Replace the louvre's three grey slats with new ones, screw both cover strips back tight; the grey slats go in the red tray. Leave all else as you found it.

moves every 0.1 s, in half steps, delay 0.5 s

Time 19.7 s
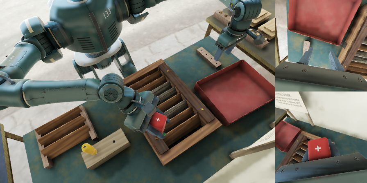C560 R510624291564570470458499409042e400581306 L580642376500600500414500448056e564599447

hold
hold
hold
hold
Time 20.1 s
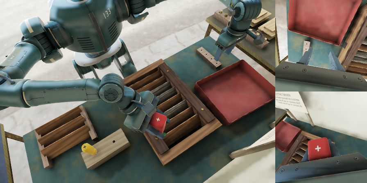C560 R510624291564570470458499409042e400581306 L580642376500600500414500448056e564599447

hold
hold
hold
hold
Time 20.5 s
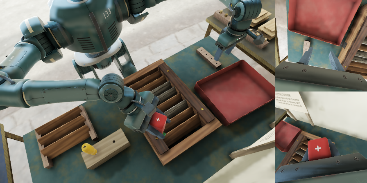C560 R510624291564570470458499409042e400581306 L580642376500600500414500448056e564599447

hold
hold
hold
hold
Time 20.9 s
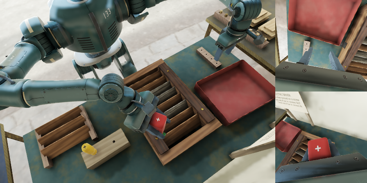C560 R510624291564570470458499409042e400581306 L580642376500600500414500448056e564599447

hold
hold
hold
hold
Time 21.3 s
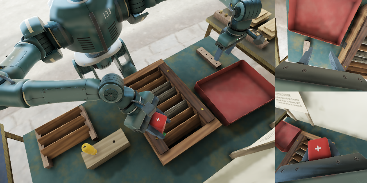C560 R510624291564570470458499409042e400581306 L580642376500600500414500448056e564599447

R502510497
R500492500
R494472513502496501500
R483454532500494500500
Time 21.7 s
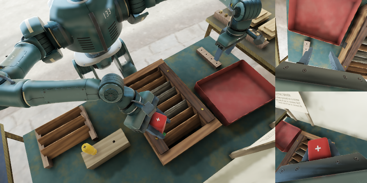C560 R510624291564570470458499409042e400581306 L580642376500600500414500448056e564599447

R466466557500492500500
R456488579500488500500
R450500589500486500500e452484504
R447498592500484500500e455484506
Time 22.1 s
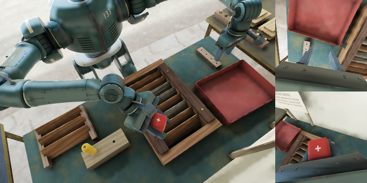C560 R510624291564571470459499409042e399581306 L581642375500600500414500448056e564599447

R447500592502484501500e457486507
R450500589502486501500
R451500590500486500500
R450500592500486500500
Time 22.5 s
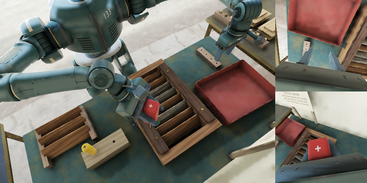C560 R503618304566571475465499406042e391577307 L581642375500600500414500448056e564599447

R450504589502486501500
R452510581502488501500e482488509
R466514561e493488507
R479516539500496500500e499494504
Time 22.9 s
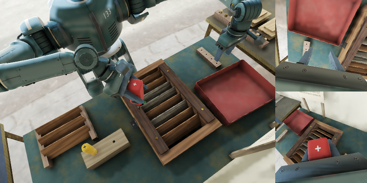C560 R491618323568571482476499403042e382574308 L581642375500600500414500448056e564599447

R488514521
R493508510
R497502505
hold
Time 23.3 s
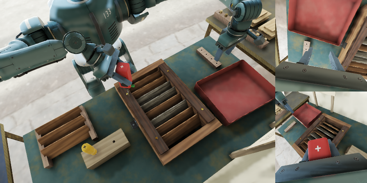C560 R481620341569571489484499401042e378572310 L581642375500600500414500448056e564599447

hold
R500498500
hold
hold
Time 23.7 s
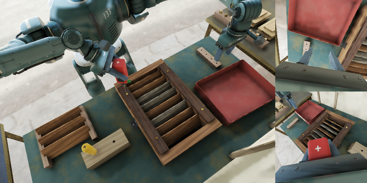C560 R479622345569571489485499401042e378572310 L581642375500600500414500448056e564599447

R497510501
R495522504500502500500
R499524504
R506518502
R503520499
R497524501
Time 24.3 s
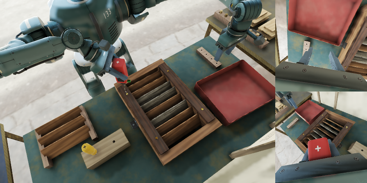C560 R479622345569571489485499401042e379572310 L581642375500600500414500448056e564599447

R497524501
R498526499
hold
hold
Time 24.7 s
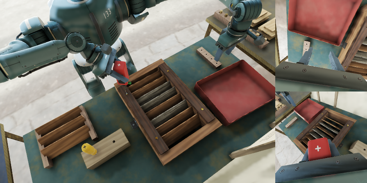C560 R479627346569572489485499401042e381574308 L581642375500600500414500448056e564599447

hold
R501526498
R501526498
R502524497
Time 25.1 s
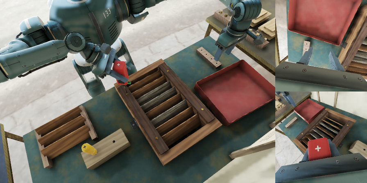C560 R478627346570571488485499401042e381574308 L580642375500600500414500448056e564599447

hold
R501524498
hold
hold
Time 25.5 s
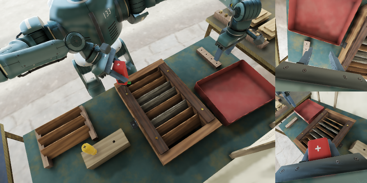C560 R478626346570571488484499401042e380574308 L580642376500600500414500448056e564599447

hold
hold
hold
R502528497
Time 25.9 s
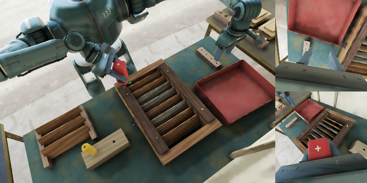C560 R479626346570571488485499401042e380574309 L580642375500600500414500448056e564599447

R502526497
R501526498
R501526498
R501526498
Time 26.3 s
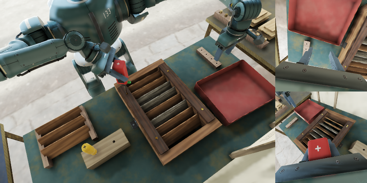C560 R478625346570571488485499401042e380574309 L580642376500600500414500448056e564599447

R502526497
R502526497
R501526498
R501526498
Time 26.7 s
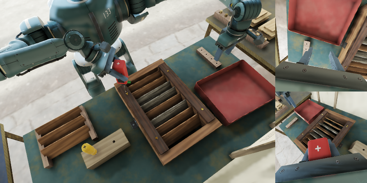C560 R478625346570571488485499401042e380573309 L580642375500600500414500448056e564599447

hold
hold
hold
hold
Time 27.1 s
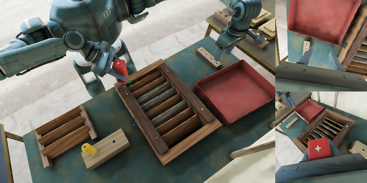C560 R479625346570571488485499401042e380573309 L581642375500600500414500448056e564599447

hold
R499504497
R504484501
R525466512502502501500e529468515
